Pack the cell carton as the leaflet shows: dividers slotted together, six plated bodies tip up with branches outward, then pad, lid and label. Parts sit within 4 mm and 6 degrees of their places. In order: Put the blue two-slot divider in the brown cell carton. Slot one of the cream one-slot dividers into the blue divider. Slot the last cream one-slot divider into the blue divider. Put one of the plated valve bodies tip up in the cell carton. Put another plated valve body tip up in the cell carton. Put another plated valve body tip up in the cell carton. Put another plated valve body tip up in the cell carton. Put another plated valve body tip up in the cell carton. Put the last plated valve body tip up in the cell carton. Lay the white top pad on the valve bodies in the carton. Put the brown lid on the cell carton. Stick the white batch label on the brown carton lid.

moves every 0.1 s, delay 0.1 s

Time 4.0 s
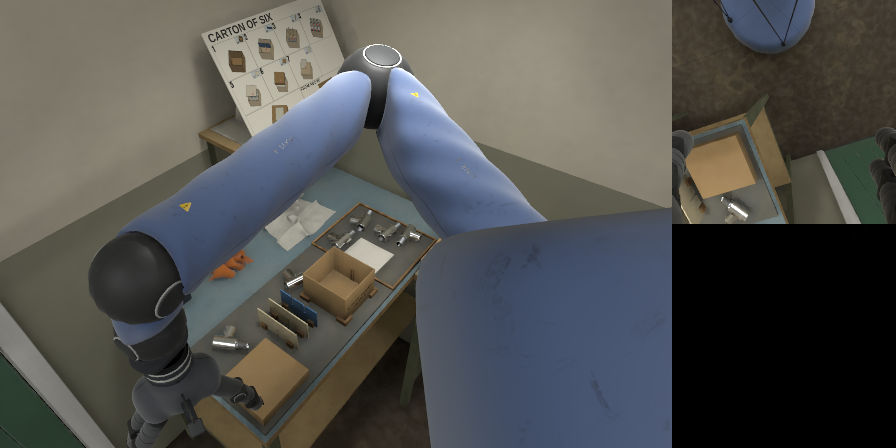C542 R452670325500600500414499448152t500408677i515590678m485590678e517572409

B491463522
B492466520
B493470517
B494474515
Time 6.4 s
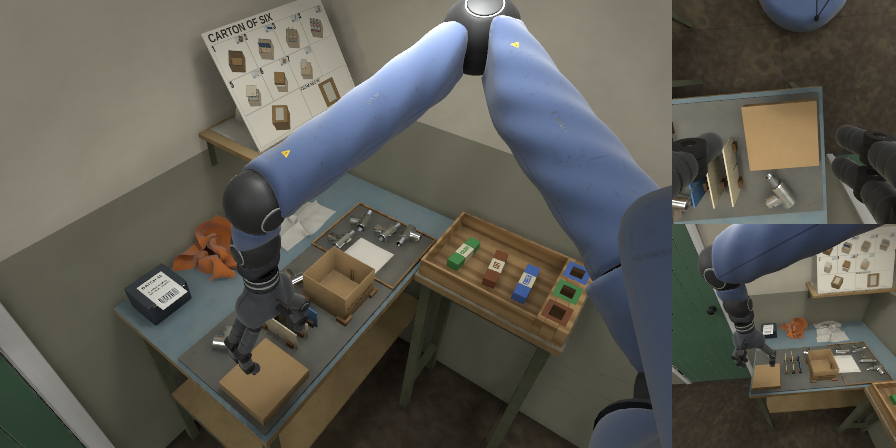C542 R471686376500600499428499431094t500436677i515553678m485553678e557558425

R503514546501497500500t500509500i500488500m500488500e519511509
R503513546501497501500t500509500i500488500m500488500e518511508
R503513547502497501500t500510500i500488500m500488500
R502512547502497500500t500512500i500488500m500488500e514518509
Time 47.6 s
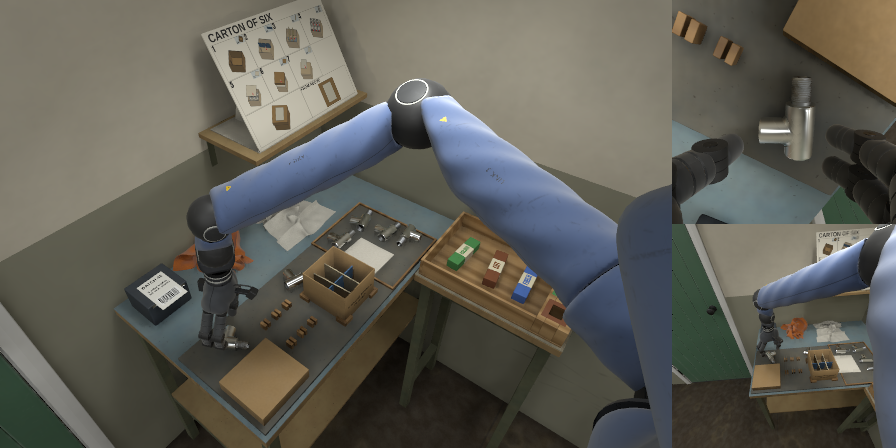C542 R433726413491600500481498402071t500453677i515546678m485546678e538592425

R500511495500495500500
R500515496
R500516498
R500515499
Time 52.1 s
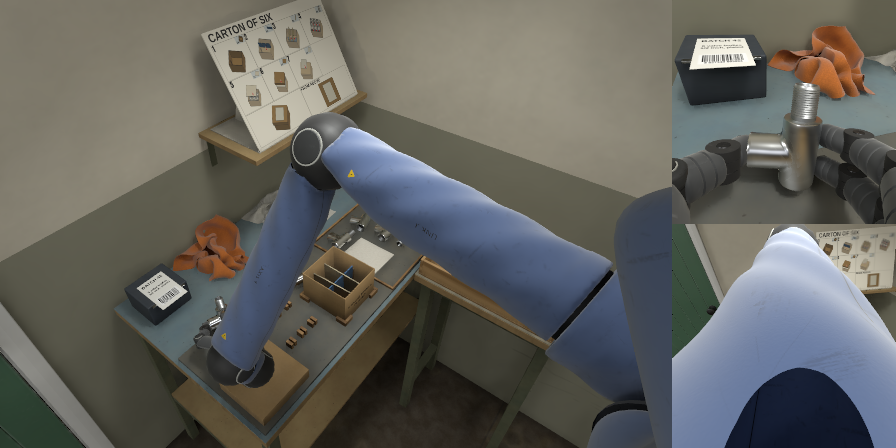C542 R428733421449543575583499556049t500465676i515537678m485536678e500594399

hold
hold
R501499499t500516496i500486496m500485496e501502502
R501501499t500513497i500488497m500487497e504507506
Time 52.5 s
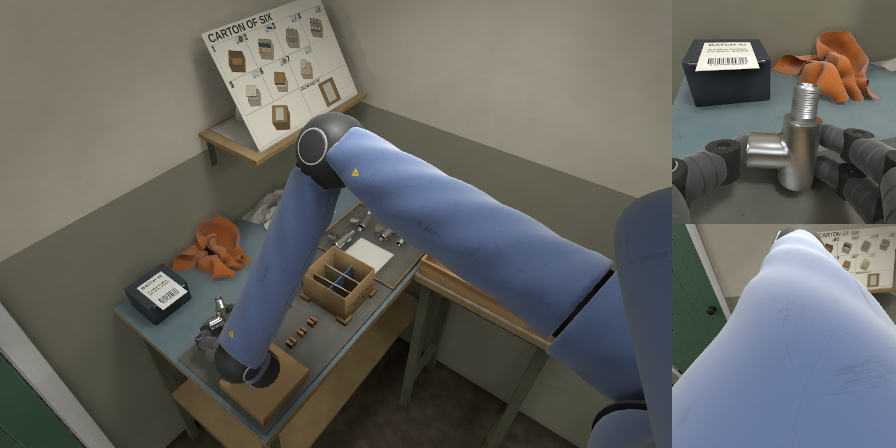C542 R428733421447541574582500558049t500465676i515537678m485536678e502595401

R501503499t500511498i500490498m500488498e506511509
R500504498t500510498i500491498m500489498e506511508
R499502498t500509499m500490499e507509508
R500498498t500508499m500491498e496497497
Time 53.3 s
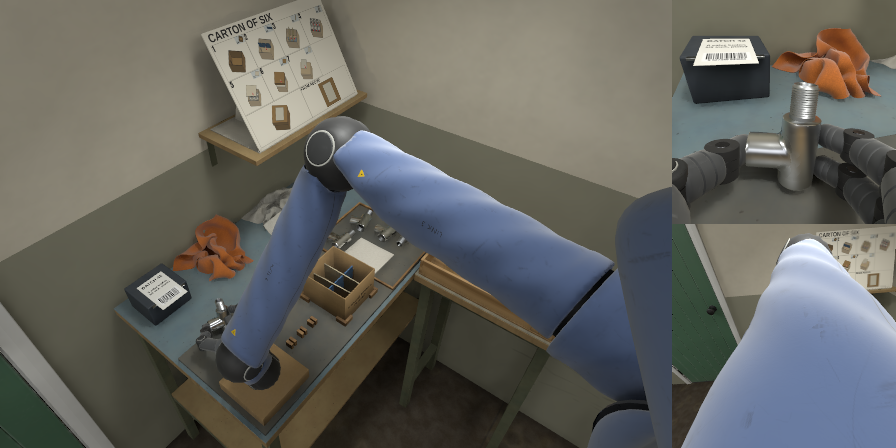C542 R428734421447541574582500558050t500464677i515536678m485536678e504598403

hold
R501500496e502506504
R502501495i500493499m500493499e508511509
R504502494t500508499e509512510
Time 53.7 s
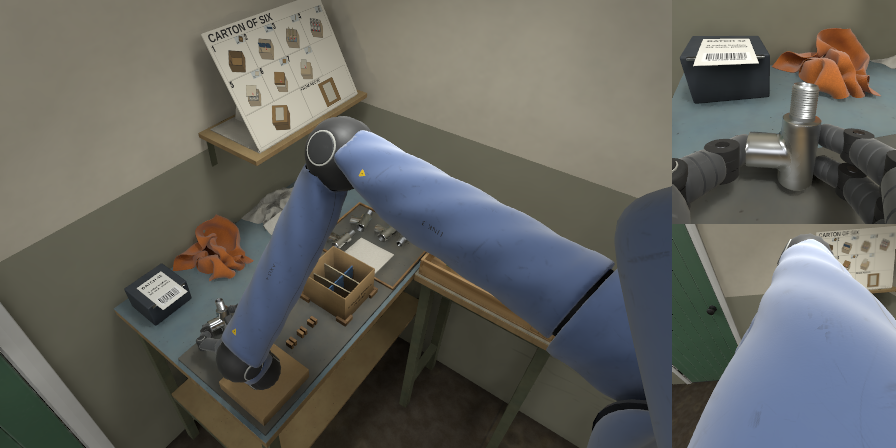C542 R429734420447541575582500558050t500463677i515536678m485536678e506600405

R504503493i500494499e508512509
R504503494e508512508
R503503495t500508498e507511507
R502502496e504506504
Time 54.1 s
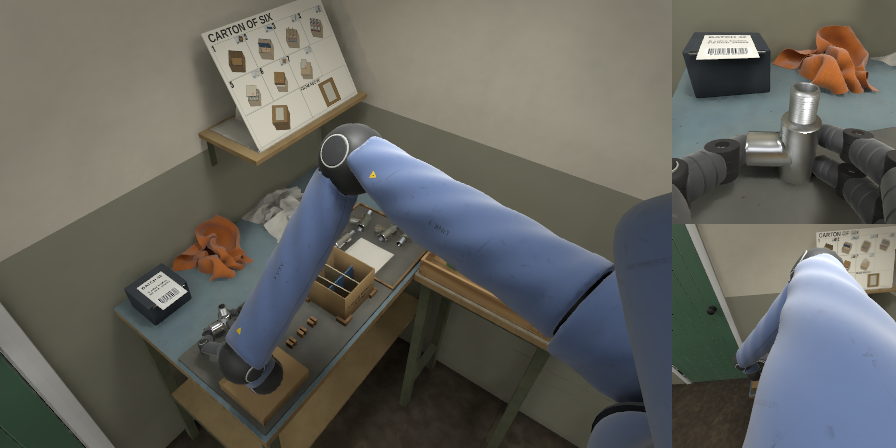C542 R430735419447541574582500558050t500463677i515536678m485536678e510604408

R501501497e500501501
Re497499499
hold
R501501498500500500500t500506499i500496499m500495499
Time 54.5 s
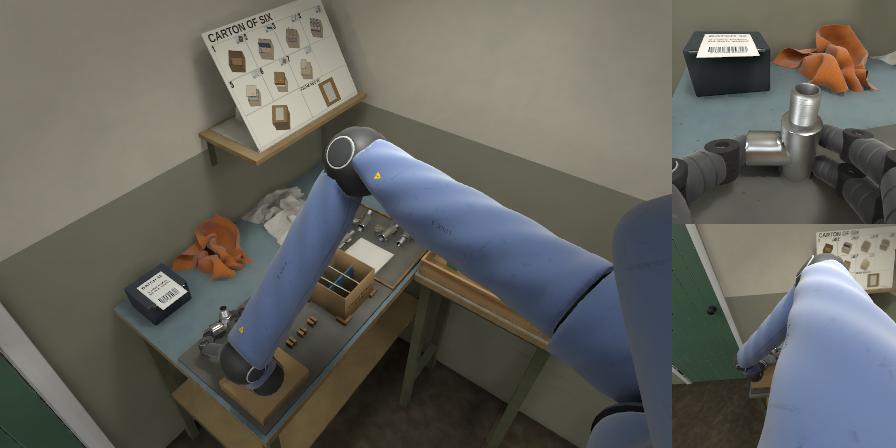C542 R430736418447541575582500558050t500463677i515536678m485536678e512606410

R501502498t500502500i500499500m500498500e502503501
Rt500499500i500501500m500501500e506506504
Rt500498500i500502500m500502500e507506505
R501500498t500497500i500504500m500504500
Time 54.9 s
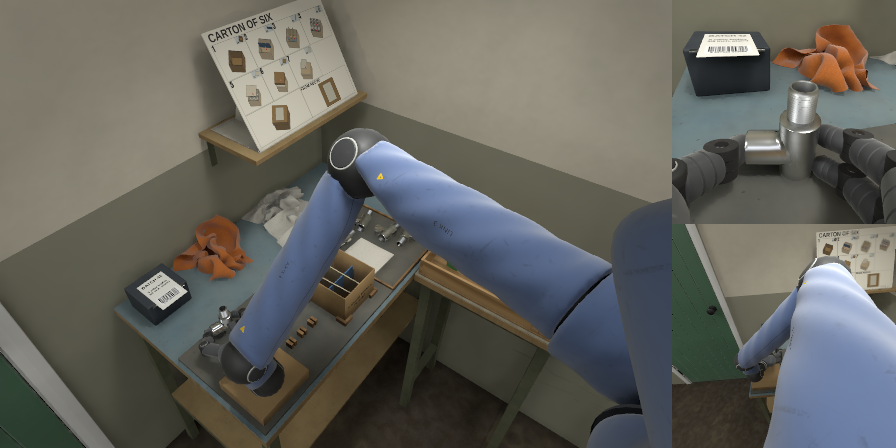C542 R430736418447540575582500558052t500462677i515536678m485536678e513608411

Rt500496500i500505500m500505500e503501502
Rt500493499i500506500m500510500
Ri500505500m500511500
Rt500497500m500512501
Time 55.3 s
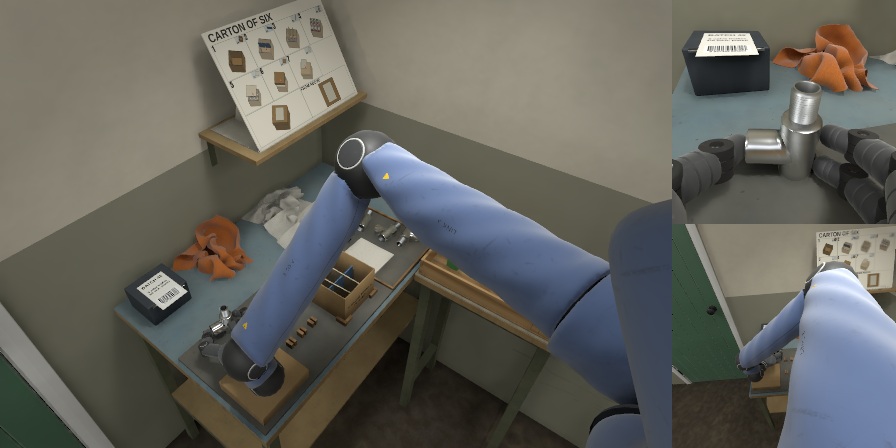C542 R430736418447540575582500558063t500456676i515542678m485540677e516610413

hold
Rm500508500
R500499498m500506500
R500493498e508500505
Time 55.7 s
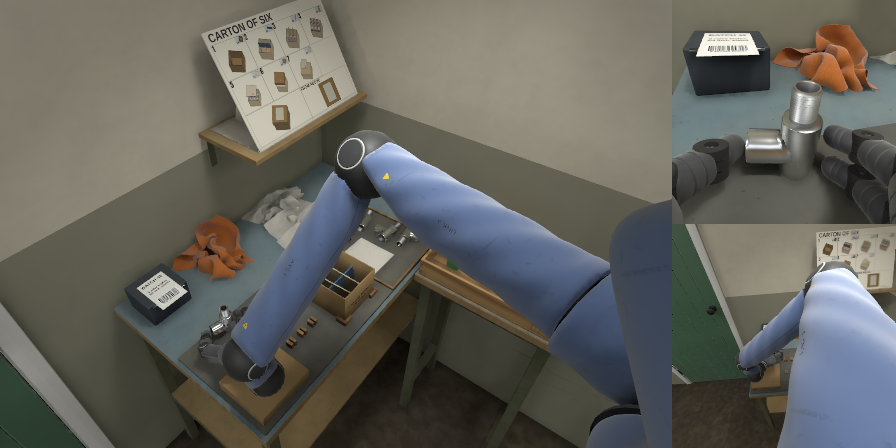C542 R431736418447541575582500558069t500454677i515544678m485547678e516609413

R501486498e518501511
R505478501m500496500e518492512
R507471503500500499500m500495500e514480509
R506468502495498496500m500495500e521461512
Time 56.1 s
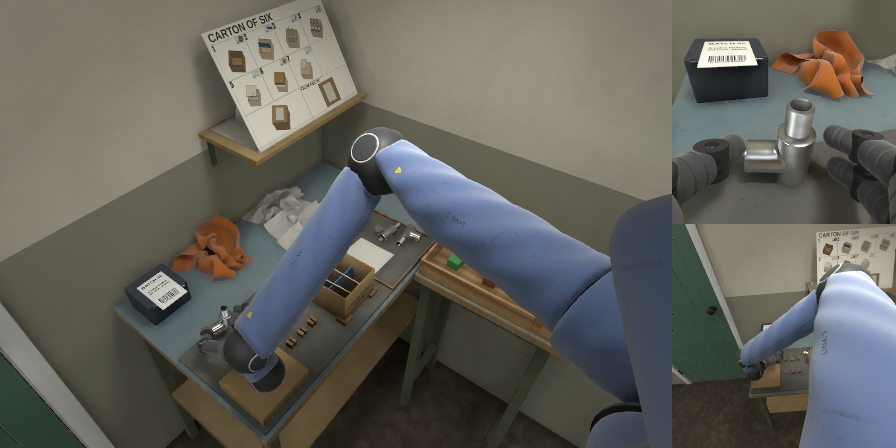C542 R432729419447541574582500558070t500454677i515544678m485549678e525607419

R505468500489496492500m500497500e536451517
R504474498484493488500e549460523
R503481498481492486500e555474523
R502487497481491484500e546482517
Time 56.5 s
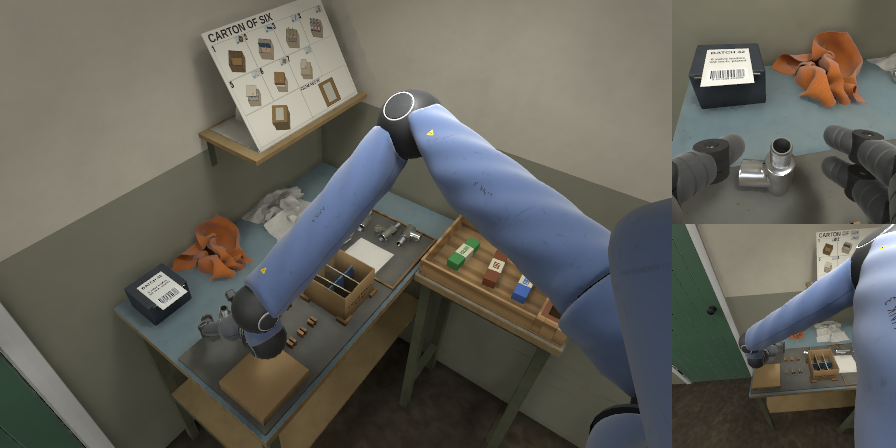C542 R434718420450560562578499563068t500454677i515544678m485545678e543592428

R501489497481490483500t500504500i500496500m500496500e530480509
R500491497481491483500t500512500i500488500m500488500e519480504
R501492498482492482500t500512500m500488500
R502493498483492481500t500512500i500488500m500488500
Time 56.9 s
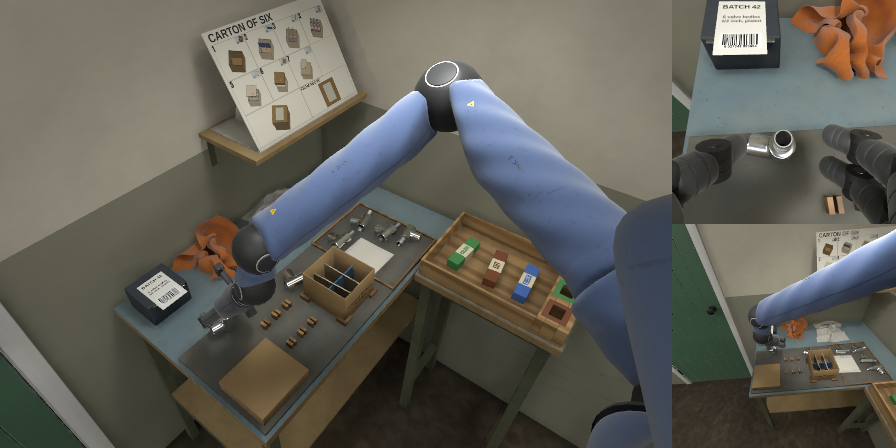C542 R435715418460582540569499572060t500458677i515540678m485541678e551585430

R502494498483491481500t500511500i500489500m500488500
R501496498483492481500t500505499i500497500m500497500
R500497498485493481500t500503500i500498500m500498500
R500497497488494483500t500504499i500498500m500497500
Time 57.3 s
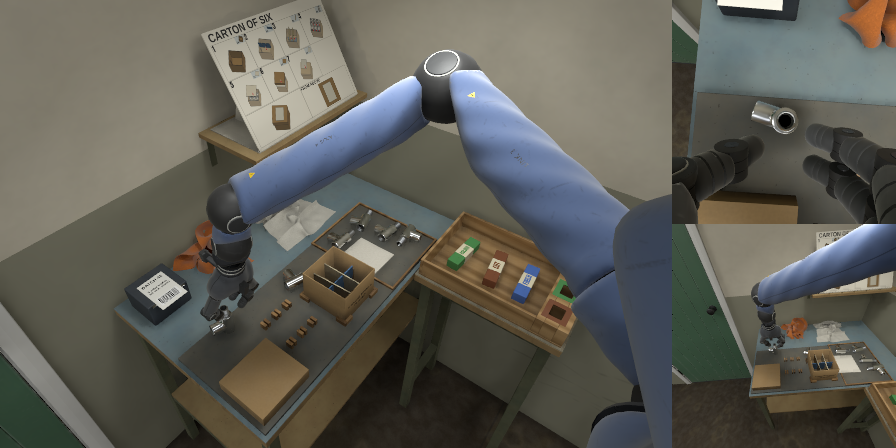C542 R437713418485598511559500581033t500472676i515527678m485528678e544580426

R500498497492495487500t500511497i500492498m500491498
R500499498496497493500t500502500i500499500m500498500
Rt500507498i500494498m500494498
Rt500496502i500501501m500501501
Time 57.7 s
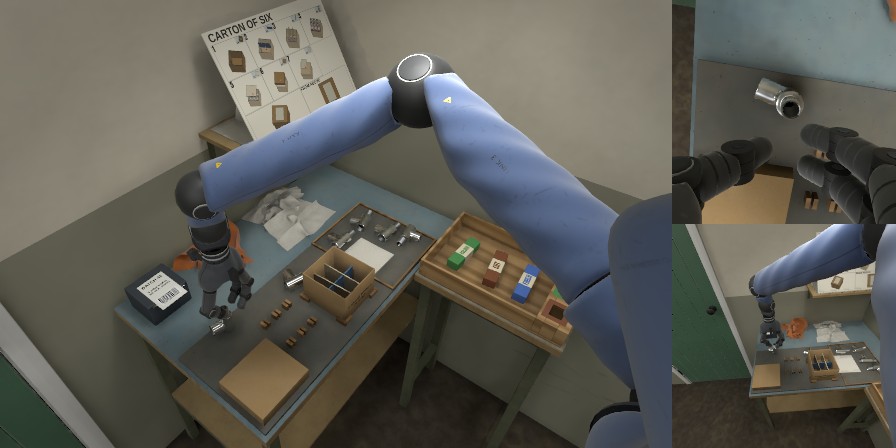C542 R437713417500600500553500585023t500478675i515523677m485523677e537580423

Rm500501501
R499499499
R495500501
R491501504t500499500
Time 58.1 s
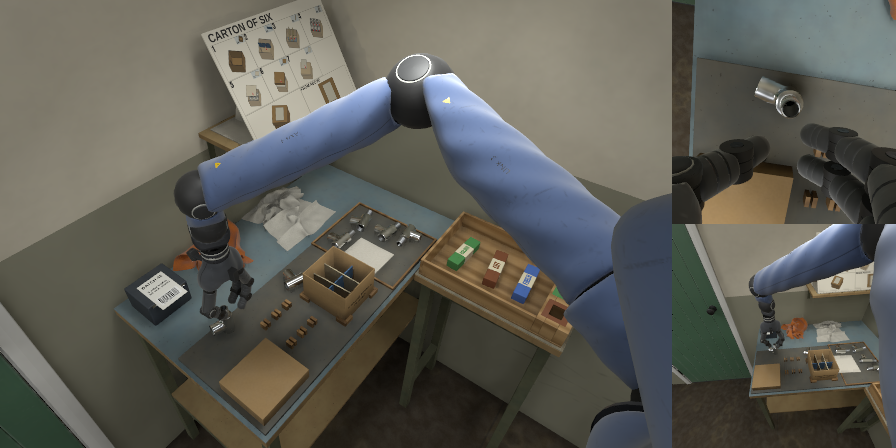C542 R437713417500600500553500585026t500475677i515524678m485523678e535580422

R488503507500499500500
R487504508
R489505507
R492506505
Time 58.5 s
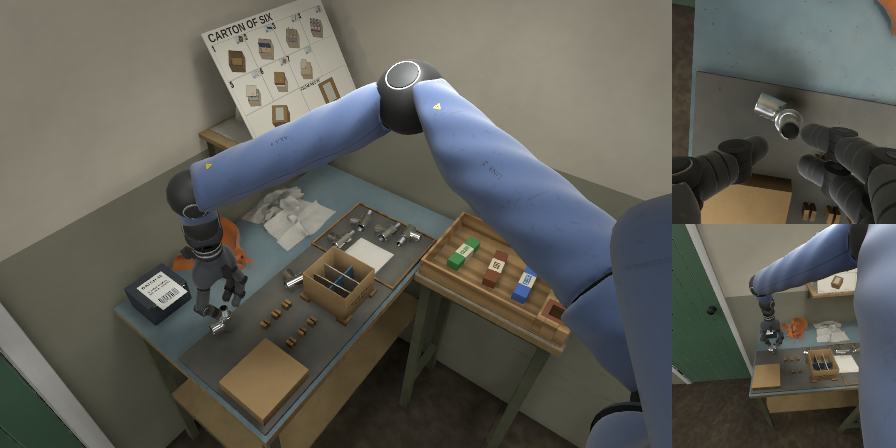C542 R432715421500600500553500585026t500475677i515524678m485523678e531583420

R496507502
R499508499
R500507498
R500505498
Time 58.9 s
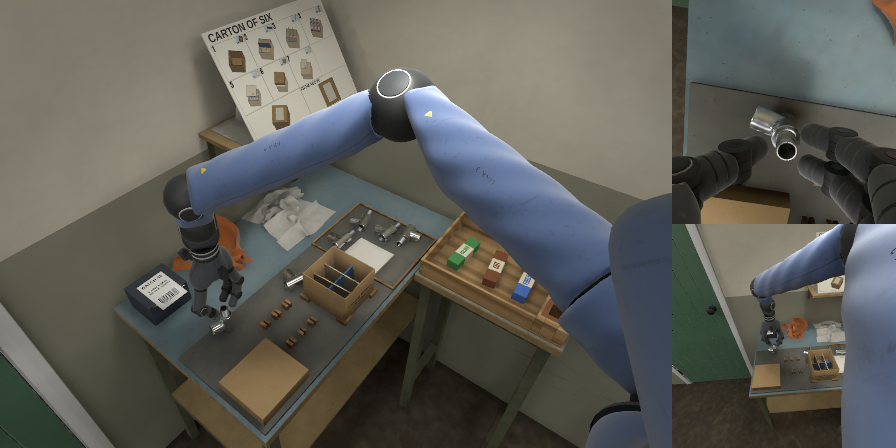C542 R430718422500600500552500585026t500475677i515524678m485523678e529585420

hold
hold
Rt500504500i500497500m500496500
Rt500510500i500490500m500495500
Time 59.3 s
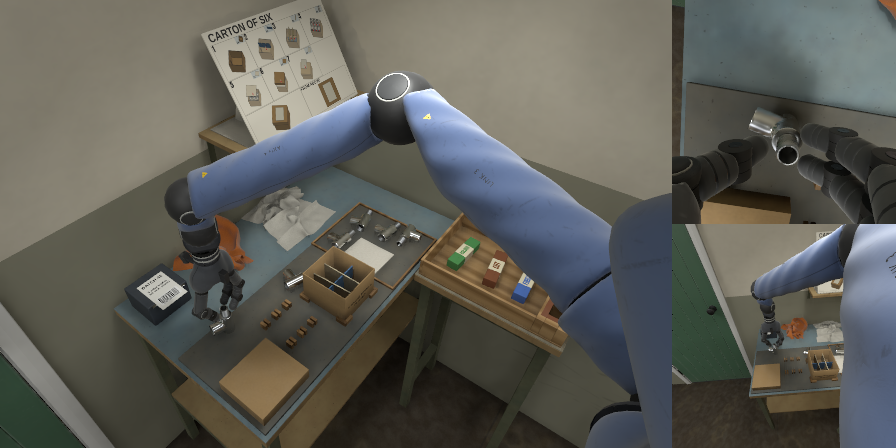C542 R430720422500600500552500585026t500475677i515524678m485523678e529586420

Rt500505500m500495500
Rt500505500i500495500m500495500
Rt500503500i500497500m500495500
Rt500503499m500498499
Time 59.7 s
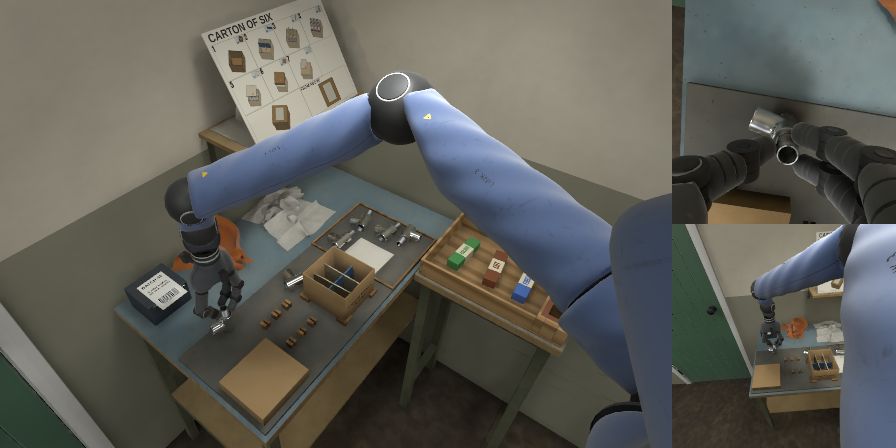C542 R430720422500600500552500585011t500483677i515515678m485518679e529586420

Rt500506498i500496499m500496498
Rt500509495i500494497m500493496
Rt500510496i500494497m500491497
Ri500495498m500490497
hold
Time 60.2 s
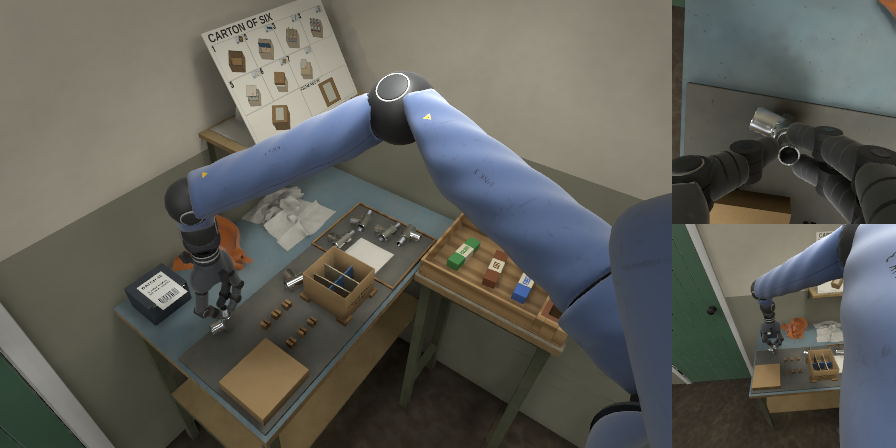C542 R430720422500600500552500585007t500485676i515510676m485518678e529586420

hold
Ri500498500
hold
R500493499
R501484499
R505469501500503500500
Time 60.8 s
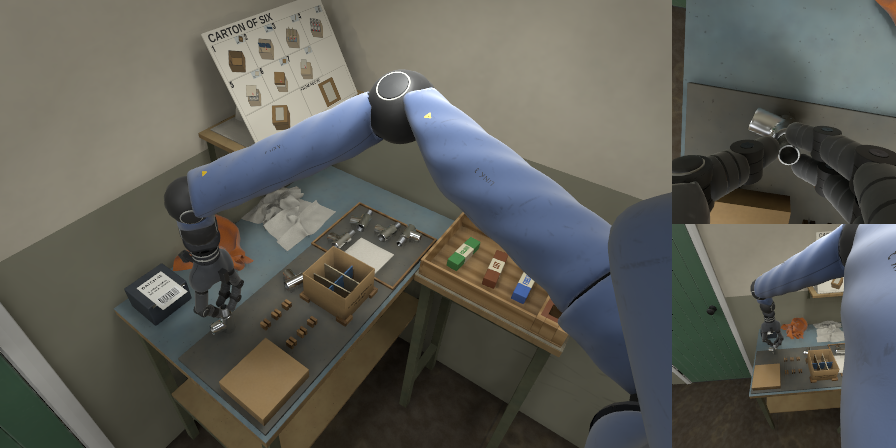C542 R430719422500600500553500585007t500485676i515511677m485518678e529586420

R511457503500507500500t500510496i500496498m500489496e513476502
R519455506500512500500t500511496i500495498m500488496
R527460509499516500500t500513495i500494498m500487495
R534467513499521499500i500494498m500486495
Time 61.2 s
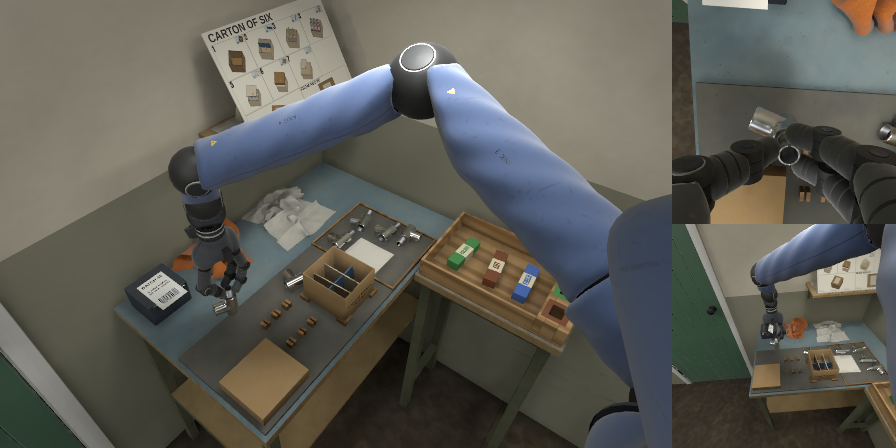C542 R439700425499600500566500575006t500485676i515510677m485518678e542574423

R537473515500524499500
R540479515500525499500i500495498
R542483516499526499500
R543486516499527499500t500511495i500496498m500487495
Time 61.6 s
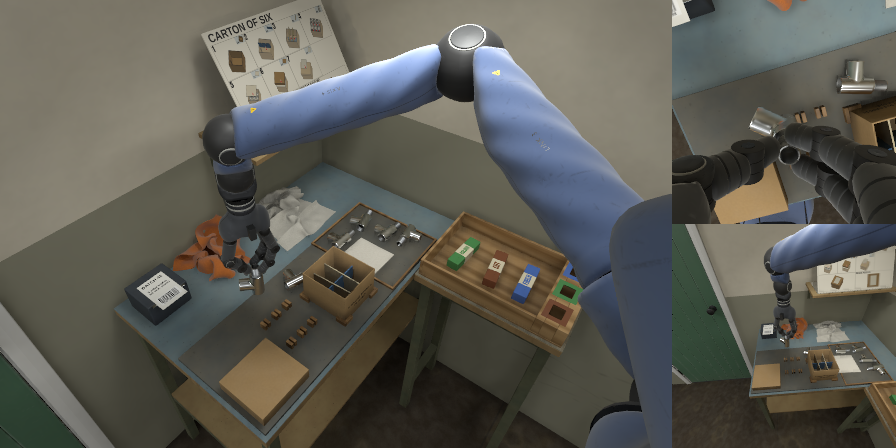C542 R456690433500600500590500544006t500485676i515509677m485518678e561571430

R544490516500527499500i500497499e539491507
R544494517500528499500t500510496e537487504
R543496516500528499500e539497506
R544502516500527500500e541508508
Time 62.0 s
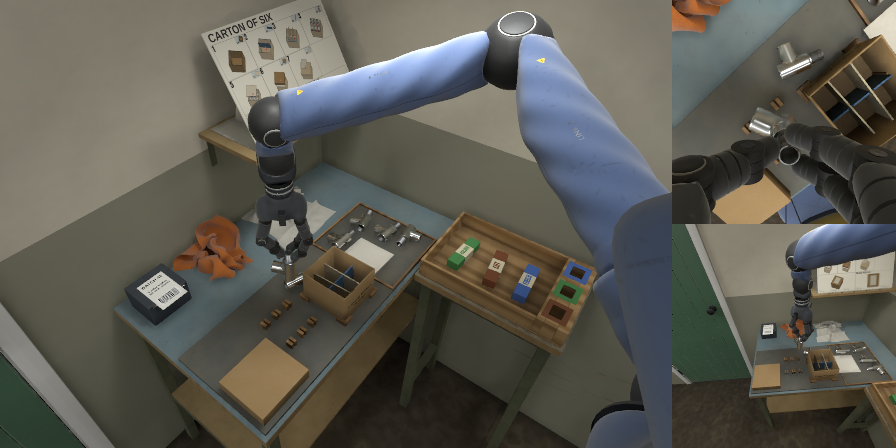C542 R474688440500600500600500508006t500485676i515510677m485518678e575567432

R542506516500526500500
R532510512500519499500i500497499
R519512506500512499500m500488496
R506507501i500498499
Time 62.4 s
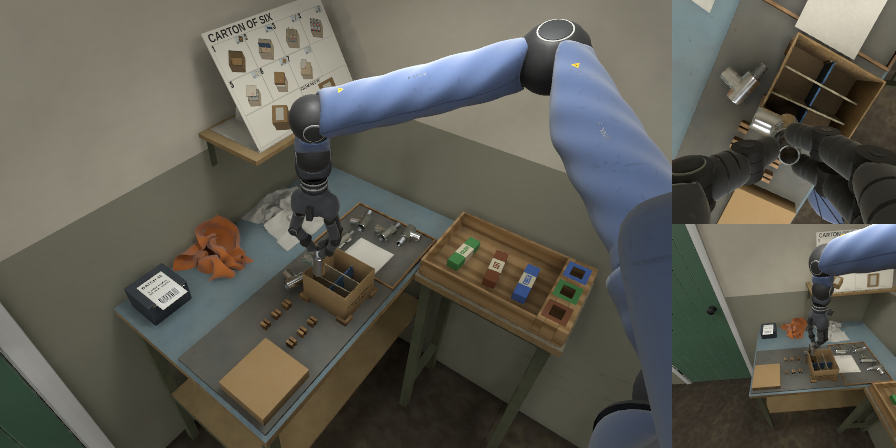C542 R490692447500600500597500474006t500485676i515510677m485518678e592571435

Rt500509496
R500497498500500500500
R501497499
hold
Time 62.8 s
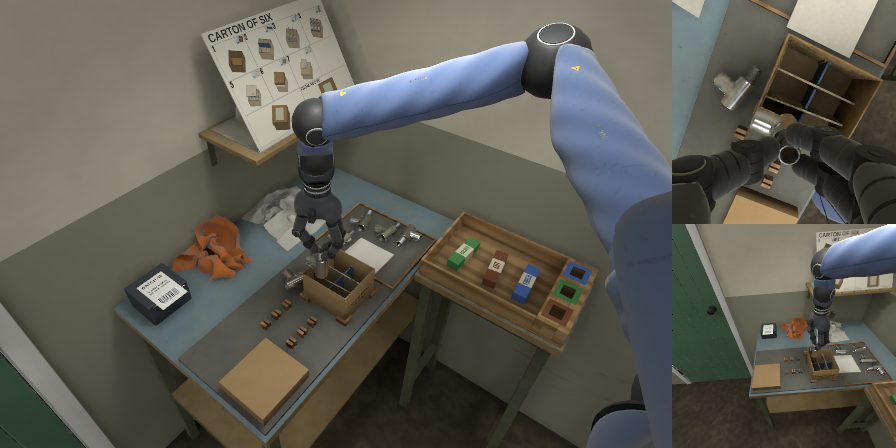C542 R491694447500600499596500471006t500485676i515510677m485518678e594573435

hold
R499501497
R499504497500499499500
R499510497
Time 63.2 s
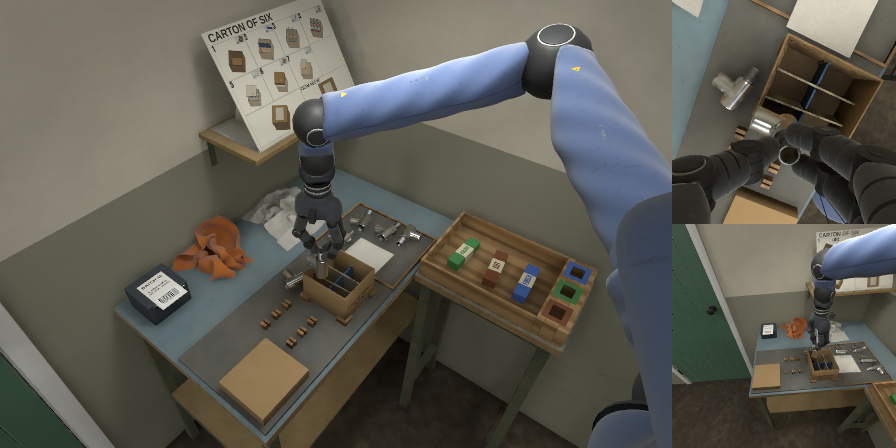C542 R491695447500600499596500471006t500485676i515510677m485518678e593573436

R500516498
R501519498
R500519499501500500500
R500520498e494512502
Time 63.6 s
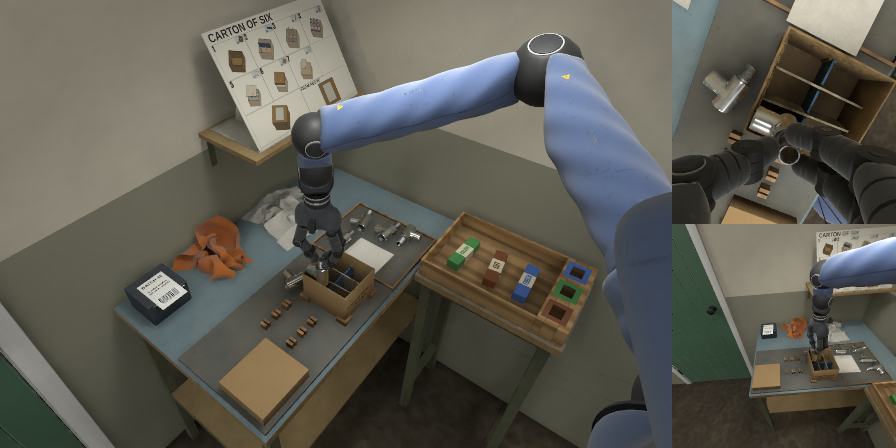C542 R491704447501600500596499472006t500485676i515510677m485518678e591579437

R500522498e494513502
R500523498e494515502
R500523498
R500518499
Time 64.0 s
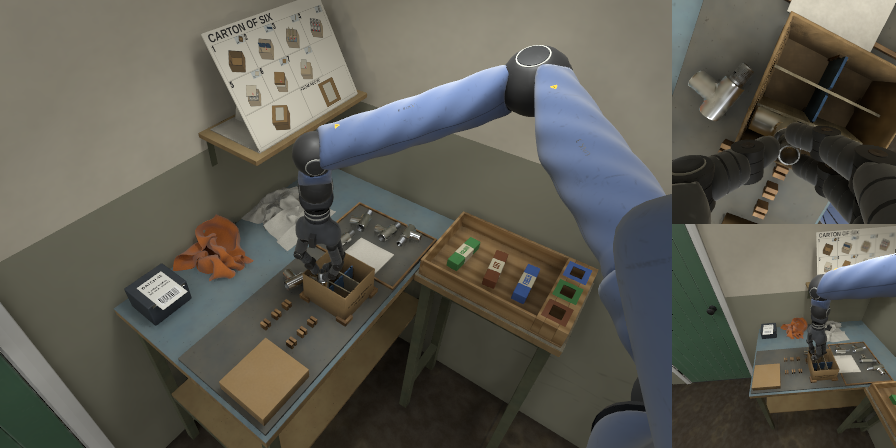C542 R491714447501600500596499472006t500485676i515510677m485518678e589582437

R500510499
R500506498
R500503498
R500501499
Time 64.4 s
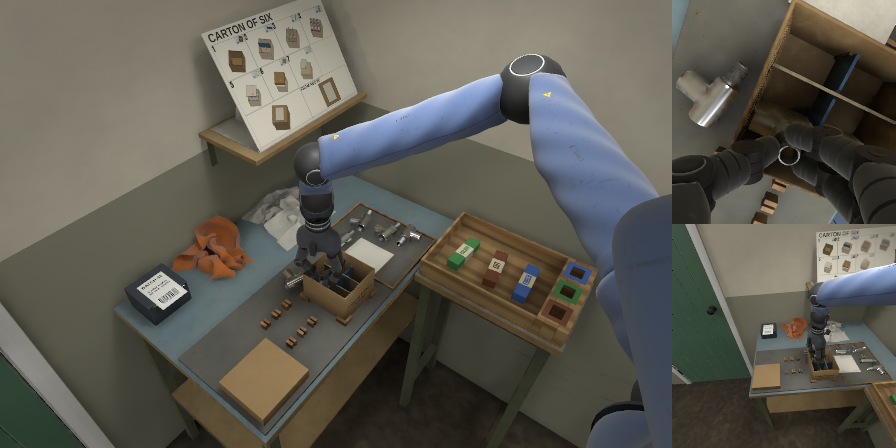C542 R491719447501600500596499472006t500485676i515510677m485518678e588587438

Rt500510496m500487495
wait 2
R500502499t500505498i500499500m500493498
Rt500499500i500500501m500500501
R501501498t500498500i500502500m500501500
R501500498t500497500i500503500m500502500
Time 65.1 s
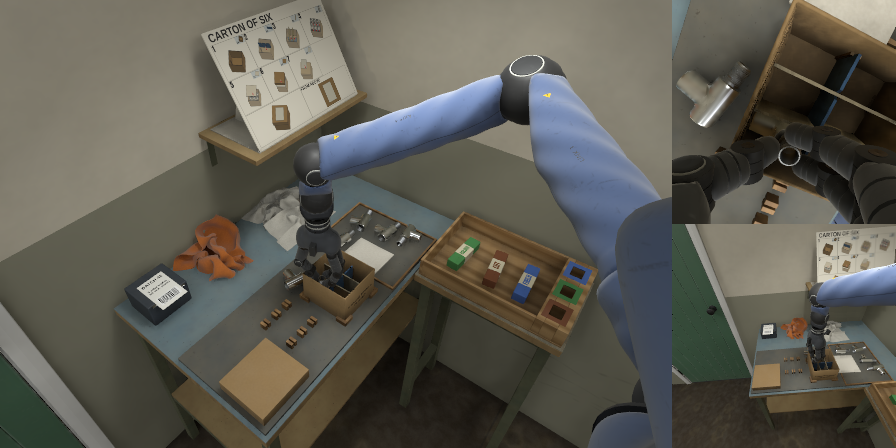C542 R491719447501600500596499472007t500485676i515510677m485519678e588587438

hold
hold
hold
hold
R499489499m500498500
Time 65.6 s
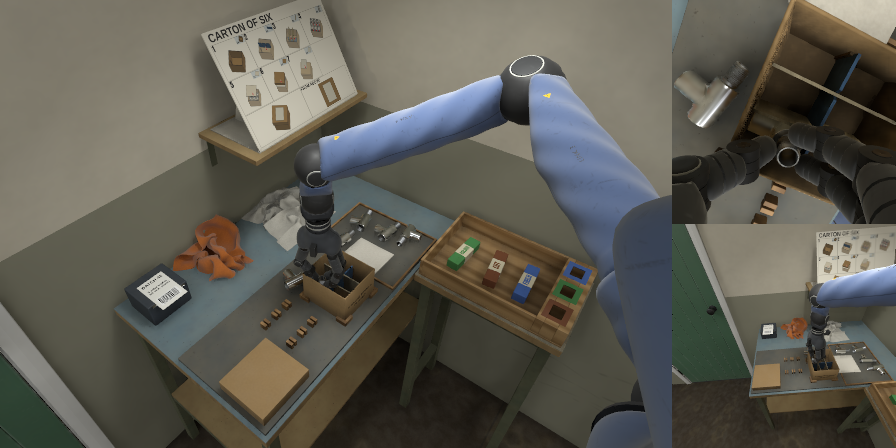C542 R491720447501600500596499472013t500482676i515513677m485521679e588587438

R500479499
R501469500500501500500
R503463502500504500500i500503500
R509460510500511500500t500499500i500504500e511481497
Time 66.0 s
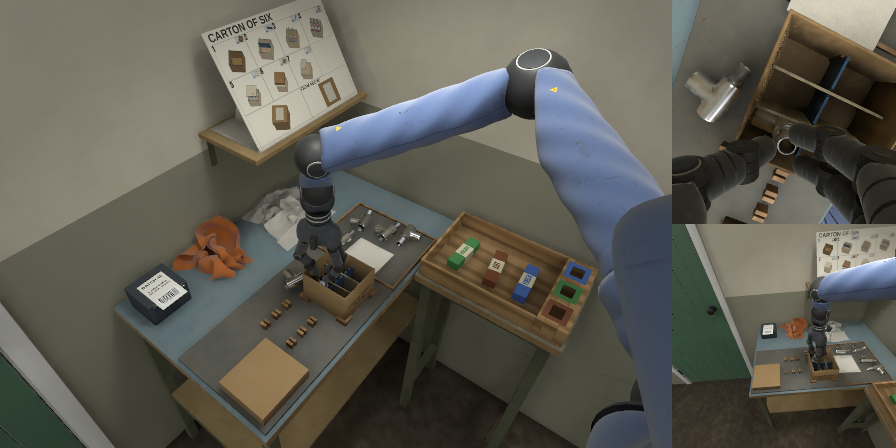C542 R491710447501600500595499470012t500482676i515513677m485519679e592581437

R517461519500519499500i500504501e517483497
R523467527500525499500
R527476532500530500500t500495501i500506501m500504500
R529483536500533500500t500487500i500514500m500512499e522494498
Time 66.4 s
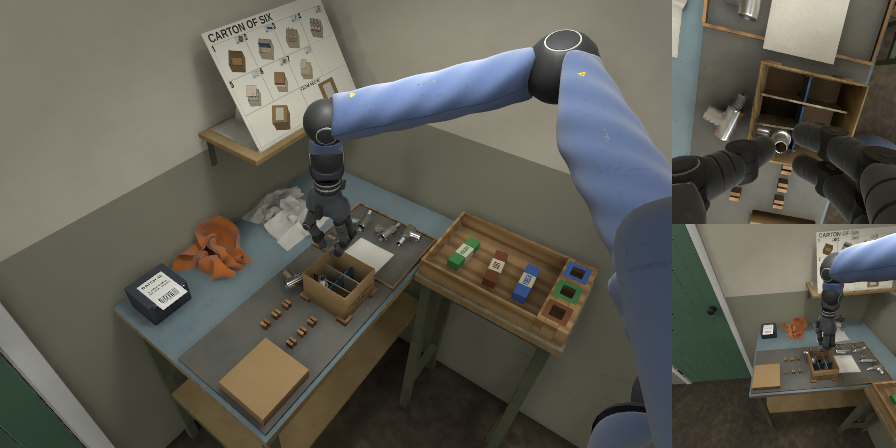C542 R498696455501600500585499447014t500481676i515517678m485519679e599576436

R531487536500534500500t500479500i500521500m500520499e516490497
R530491536500534499500t500475500i500526500m500525500e515499499
R531496536501535499500t500474500i500527500m500527500e516509501
R531501537501535499500t500477500i500524500m500524500e515511501
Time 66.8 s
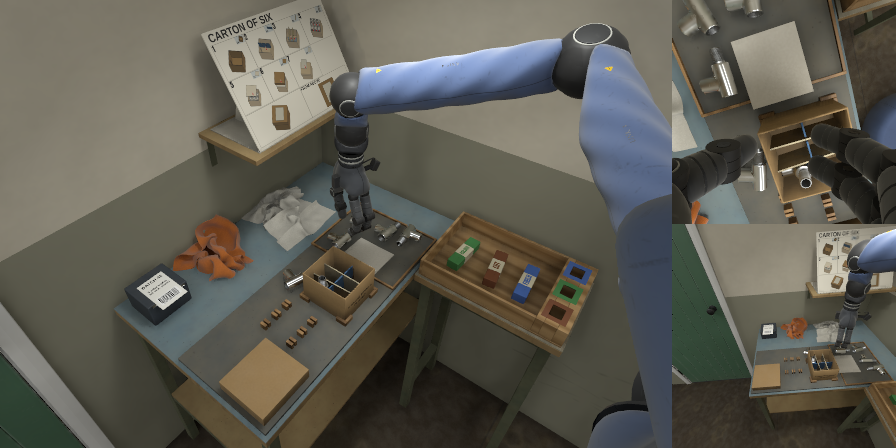C542 R511690472500600499547499412054t500461677i515537678m485537678e609573435

R531505537501534500500
R531509537501534500500
R531512535501533499500
R529517533501532499500
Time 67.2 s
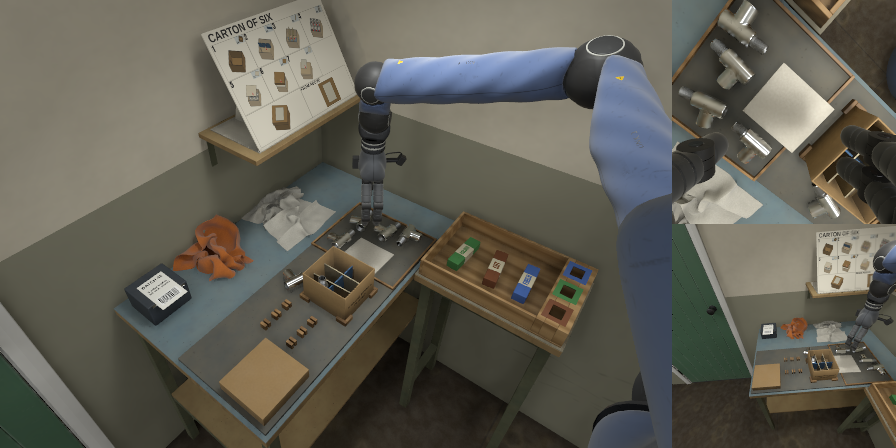C542 R525693490500600499494499400099t500439677i515560678m485560678e616579436

R526522532501530500500e501519503
R524527529501527500500e497522504
R522532525502524499500e496525504
R518539519502519499500
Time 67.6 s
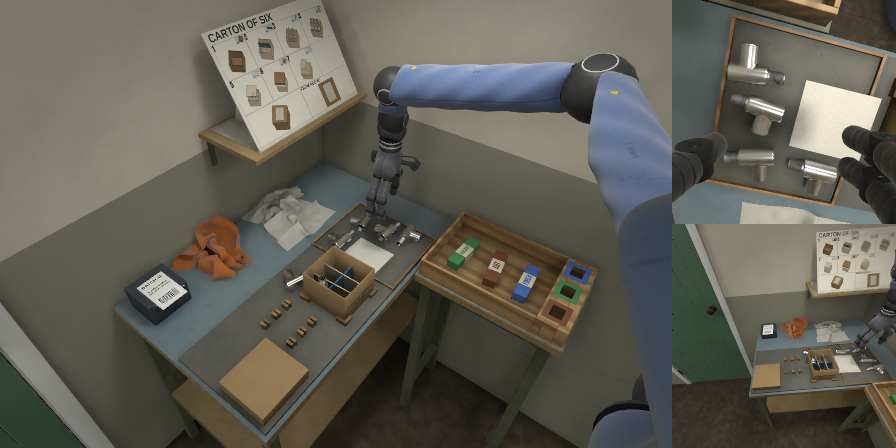C542 R537703505500600498449498414100t500438677i515560678m485560678e618587437

R512541513501514500500
R507535506501508500500
R503526502
R500512499
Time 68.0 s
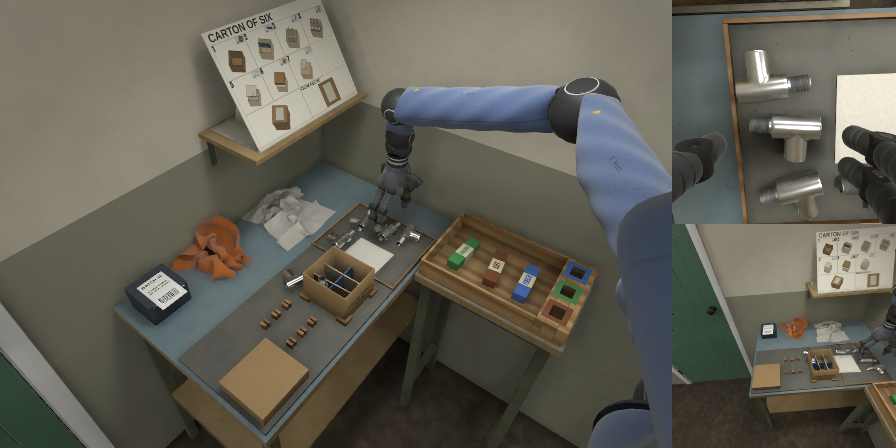C542 R544721512500600499431499428100t500438677i515560678m485560678e616598438

hold
hold
hold
R498504496501498500500
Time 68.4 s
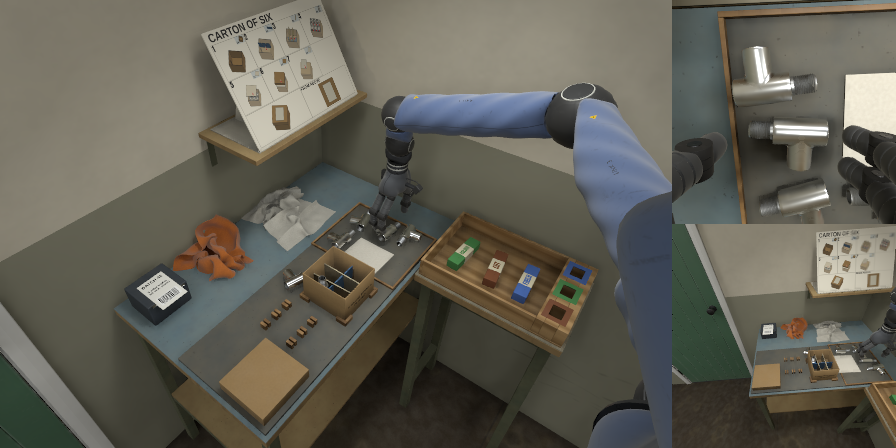C542 R544725512500600500431500428100t500438677i515560678m485561678e616600438

R497510495501497500500
R498513496500498501500
R500514498
R500514498
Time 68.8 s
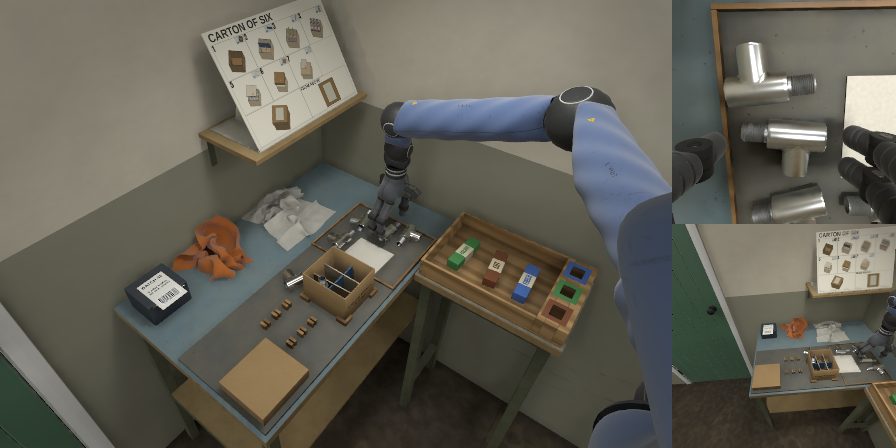C542 R543729511500600500433500426100t500438677i515560678m485561678e615602438

R499511498
R500507498
R500503498
hold
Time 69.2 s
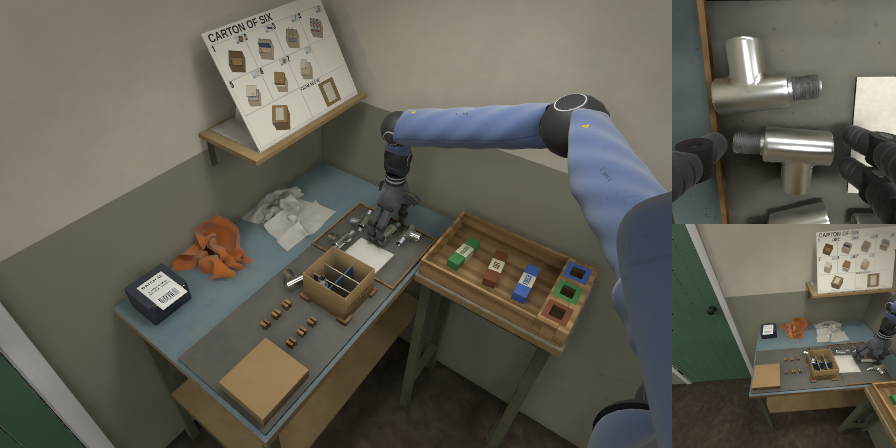C542 R543735511499600500433499426100t500438677i515560678m485560678e615606439

hold
R500498499
hold
Rt500506500i500496500m500496500
Rt500513500i500488500m500488500
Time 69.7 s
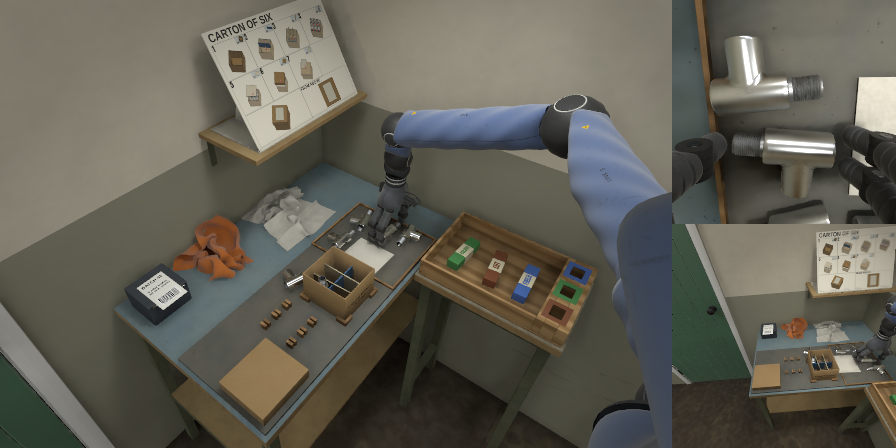C542 R543735511499600500433499426098t500439677i515560678m485560678e615606439

Ri500488500m500488500
Ri500488500m500488500
Rt500497500i500499500m500499500
Rt500504500i500495500m500496500
Rt500511499i500492499m500492499
Rt500513499i500491499
